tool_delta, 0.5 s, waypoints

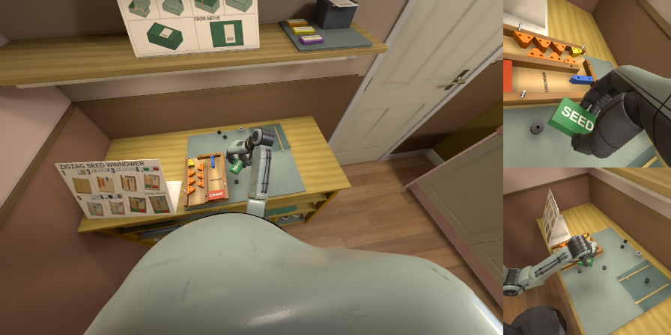R -69 708 494, 0 100 0, -87 0 50, 43, tips 19 23 149, 31 85 150, 8 86 150, -13 50 69. Base. Head -20 57. Camera 830, 0 84 55, 100 0 0

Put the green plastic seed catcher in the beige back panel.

R623546500500501551485t501516497i499491498m499492497r500502499 B500500500
